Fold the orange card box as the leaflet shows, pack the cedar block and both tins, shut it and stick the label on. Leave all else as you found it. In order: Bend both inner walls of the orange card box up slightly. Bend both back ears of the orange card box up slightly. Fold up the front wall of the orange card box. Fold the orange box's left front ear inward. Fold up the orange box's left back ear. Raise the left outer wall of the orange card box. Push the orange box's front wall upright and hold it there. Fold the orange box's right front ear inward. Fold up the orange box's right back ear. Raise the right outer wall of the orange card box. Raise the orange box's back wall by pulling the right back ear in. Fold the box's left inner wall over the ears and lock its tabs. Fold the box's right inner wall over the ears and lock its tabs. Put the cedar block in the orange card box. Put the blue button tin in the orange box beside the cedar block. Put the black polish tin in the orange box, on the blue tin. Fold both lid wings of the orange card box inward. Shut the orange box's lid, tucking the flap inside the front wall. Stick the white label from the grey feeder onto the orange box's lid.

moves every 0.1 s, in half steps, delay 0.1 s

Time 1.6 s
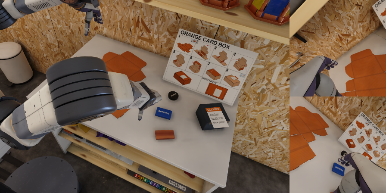C550 R514667380500600500540500592096t515488623i521606624m504606625r487607622l472604602e479561307 L448626463500600500461500408096t515512623i521394624m504394625r487393622l472396602e360608442

hold
B500499495
B500498482
B500495464
B500493449
B501491439
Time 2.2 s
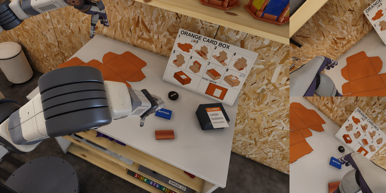C550 R518667369500600500546500589096t515488623i521606624m504606625r487607622l472604602e478561300 L459627456500600500454500411096t515512623i521394624m504394625r487393622l472396602e367608442

B501491435
B501492436
B501493444
B501494457
B501497474
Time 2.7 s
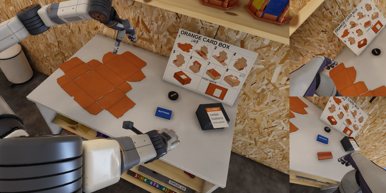C550 R527667329500600501566500575096t515488623i521606624m504606625r487607622l472604602e471561270 L491626428500600500434500425096t515512623i521394624m504394625r487393622l472396602e401608436

hold
hold
hold
hold
hold
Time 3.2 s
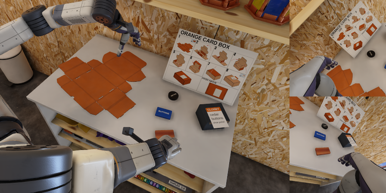C550 R527667327500600500567500574096t515488623i521606624m504606625r487607622l472604602e471561269 L492626427500600500433500426096t515512623i521394624m504394625r487393622l472396602e402608436

hold
hold
hold
R500498500 L500498500
R500490500e500490500 L500490500e500490500
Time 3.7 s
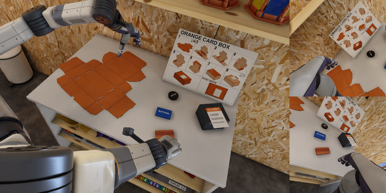C550 R527667327500600500567500574096t515488623i521606624m504606625r487607622l472604602e471561269 L492626427500600500433500426096t515512623i521394624m504394625r487393622l472396602e402608435

R500476500e500474500 L500474500e500474500
R500460500e500462500 L500460500e500460500
R500450500e494454498 L498450499e501454498
R500446500e492454498 L500448500e501452496
R500454500e496456499 L500454500e501456498
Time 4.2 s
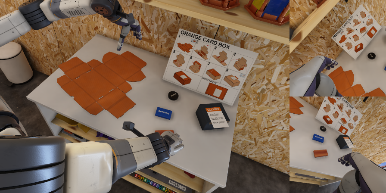C550 R527658327500600500567500574096t515488623i521606624m504606625r487607622l472604602e470553269 L492617427500600500433500426096t515512623i521394624m504394625r487393622l472396602e402600435

R500460500e500460500 L500460500e500460500
R500464500e502460501 L500462500e500462500
R500462500e502460501 L500462500e500460500
R500458500e500458500 L500460500e500458500
R500460500e500460500 L500460500e500460500
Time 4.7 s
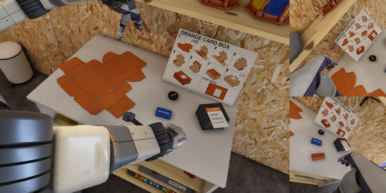C550 R527647327500600500567500574096t515488623i521606624m504606625r487607622l472604602e470542269 L492606427500600500433500426096t515512623i521394624m504394625r487393622l472396602e403589435

R500464500e502462501 L500464500e500464500
R500474500e508466500 L500472500e499468504
R500488500e508480500 Le499482504
R500498500
hold
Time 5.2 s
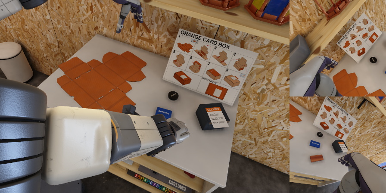C550 R527640327500600500567500574096t515488623i521606624m504606625r487607622l472604602e471533269 L492599427500600500433500426096t515512623i521394624m504394625r487393622l472396602e402580436

hold
hold
E501500
E516498
E542495
E568493
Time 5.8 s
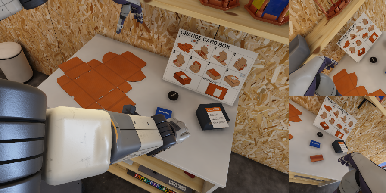C550 R527640327500600500567500574096t515488623i521606624m504606625r487607622l472604602e471533269 L492599427500600500433500426096t515512623i521394624m504394625r487393622l472396602e402580436

E578492
E564493
hold
hold
hold
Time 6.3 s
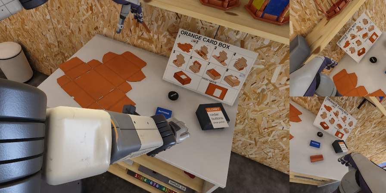C550 R527640327500600500567500574096t515488623i521606624m504606625r487607622l472604602e471533269 L492599427500600500433500426096t515512623i521394624m504394625r487393622l472396602e402580436

hold
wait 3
Lm500501500
Li498500500m500515500r500508501l500501501
Li496500500m500547485r500538496l502520507
Li495500500m501554465r502562471l505552498
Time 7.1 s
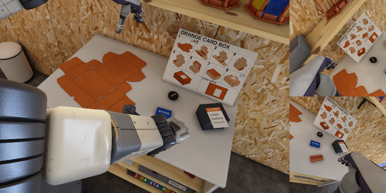C550 R527640327500600500567500574096t515488623i521606624m504606625r487607622l472604602e471533269 L492599427500600500433500426096t515512623i520394624m504405625r487399622l472397603e402580436

Lm502540454r502552450l507562471
Li498500500m502516466r503524452l505539452
Lr501504474l502512463
Lm501501494l500499484
Lr500500498
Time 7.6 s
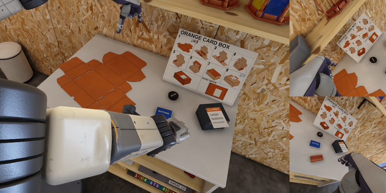C550 R527640327500600500567500574096t515488623i521606624m504606625r487607622l472604602e471533269 L492599427500600500433500426072t515512623i515395624m506456575r490460567l479461562e402580436

Rm500499500 Lr500500499l501500498
Ri498500500m500485500r500492501l500499501 Ll500500498
Ri496500500m500453485r500462496l502480507 Ll500500499
Ri495500500m501446465r502438471l505448498
Rm502460454r502448450l507438471
Ri498500500m502484466r503476452l505461452
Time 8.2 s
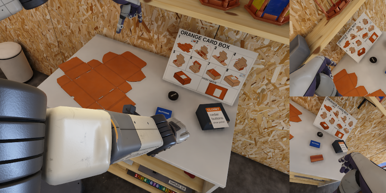C550 R527640327500600500567500574080t515488623i517606624m504560609r487564615l474578609e471533269 L492599427500600500433500426072t515512623i515394624m507456574r490460566l478461560e402580436

Rl502488464
Rm501499494l500501484
Rr500500498
Rr500500499l500501497
hold
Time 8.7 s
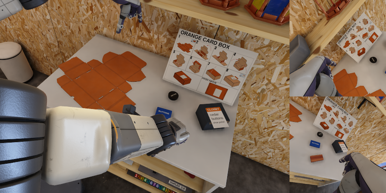C550 R527640327500600500567500574072t515488623i515606624m507544574r490540566l478539561e471533269 L492599427500600500433500426072t515512623i515394624m507456574r490460566l478461560e402580436

R500500503501498498500
R501500506502496497500
R502500507504494495500
R504500508504494495500
R504500511505492494500
R505500514506490492500
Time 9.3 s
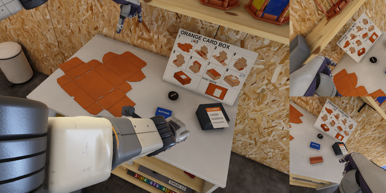C550 R528640329503600503564496577072t515488623i515606624m507544574r490540566l478540560e472536266 L492599427500600500433500426072t515512623i515394624m507456574r490460566l478461560e402580436

R505498516506490492500
R505498516507490490500
R507498518508488489500
R507500518507488488500
R510500517506488485500
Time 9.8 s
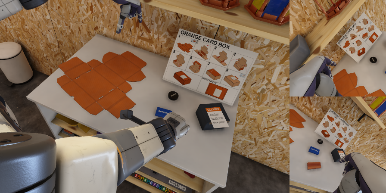C550 R530639333511599509556486582072t515488623i515606624m507544574r490540566l478540560e474541261 L492599427500600500433500426072t515512623i515394624m507456574r490460566l478461560e402580436

R510498520506488485500e513536472
R509500522506486485500e514542468
R512500524506486482500e517548468
R512500524504486481500e516548472
R509500522502488481500e514548475
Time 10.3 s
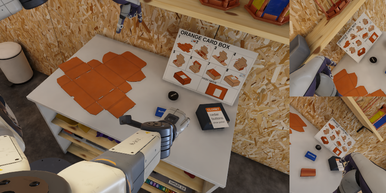C550 R533639339523596517543475587072t515488623i515606624m507544574r490540566l478540560e477550254 L492599427500600500433500426072t515512623i515394624m507456574r490460566l478461560e402580436

R507502523502488481500e514550475
R506502525500486480500e516552479
R506504525499486482500e517554480
R503506525499486482500e518556483
R499506527498486483500e516560485
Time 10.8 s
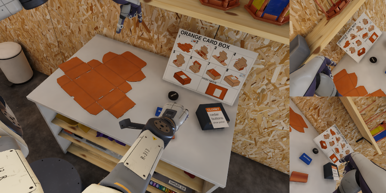C550 R535639346536591521528468591072t515488623i515606624m507544574r490540566l478540560e481563249 L492599427500600500433500426072t515512623i515394624m507456574r490460566l478461560e402580436

R495508529495484484500e517560490
R493508532495482484500e518560493
R495508534495482484500e518560499
R492512534494482485500e519564502
R491516536493482490500e521568508
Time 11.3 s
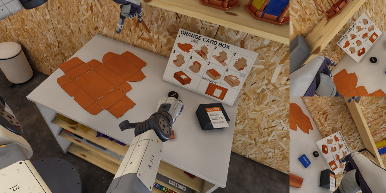C550 R535641354546585524509468594072t515488623i515606624m507544574r490540566l478540560e486579246 L492599427500600500433500426072t515512623i515394624m507456574r490460566l478461560e402580436

R492520537492480491500e522572511
R490528540489480494500
R487538543487480500500
R485550546486480509500e527590543
R478558549484478515500
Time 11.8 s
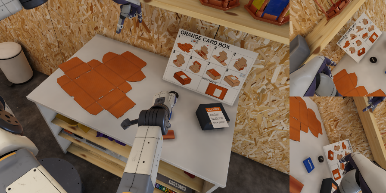C550 R532648364546585525491477597072t515488623i515606624m507544574r490540566l478540560e492600251 L492599427500600500433500426072t515512623i515394624m507456574r490460566l478461560e402580436

R470558550481476518500
R463556549482476521500
R455550549483474522500
R447542550483472522500
R443532549484470521500
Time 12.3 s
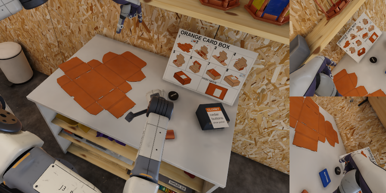C550 R522663377525595519472489595072t515488623i515606624m507544574r490540566l478540560e498621267 L492599427500600500433500426072t515512623i515394624m507456574r490460566l478461560e402580436

R441522545487468518500
R441514541490468517500
R444508538491468516500
R447504533493470512500
R454500528496472512500
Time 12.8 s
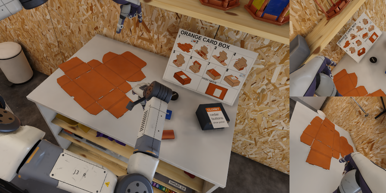C550 R506669389504599511447493584072t515488623i515606624m507544574r490540566l478540560e501631286 L492599427500600500433500426072t515512623i515394624m507456574r490460566l478461560e402580436

R459498524497476510500
R466498519497480508500
R472496514498484506500
R480496510499488504500
R488498506498492503500
